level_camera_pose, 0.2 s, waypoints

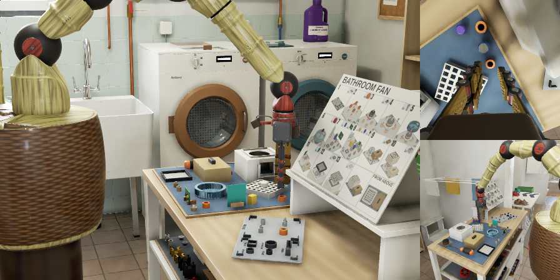R 211 539 1711, 0 100 -1, -20 -1 -98, 30. Base. Camera 616, 0 24 97, 100 0 0
R553635678500600499480499402030 B500500500

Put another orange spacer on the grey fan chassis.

R553636678501600501480501402030
